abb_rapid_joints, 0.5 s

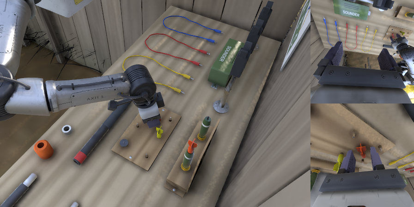R joints 75 58 -89 108 77 -69 7, 509 -284 39, 15 14 -98, -69 72 0, 41. L joints 113 9 -93 65 111 -101 57, 583 14 368, 0 0 -100, 0 -100 0, 94. Torso joints 314. Base. Camera 718 -657 676, -28 53 -80, 87 50 2
T_ROB_R: MoveAbsJ [74.8,58.3,-89.0,108.0,77.4,-69.4,6.8], vmax, fine, tool0;
T_ROB_R: g_MoveTo 41.3;
T_ROB_L: MoveAbsJ [113.3,9.3,-92.6,64.6,110.5,-100.8,56.8], vmax, fine, tool0;
T_ROB_L: g_MoveTo 94.0;
Set_torso [313.8];
Set_base [0.0,0.0,0.0];

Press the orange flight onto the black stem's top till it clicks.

T_ROB_R: MoveAbsJ [73.7,58.1,-89.3,107.5,76.3,-68.3,6.9], vmax, fine, tool0;
Set_base [-0.1,0.0,0.0];
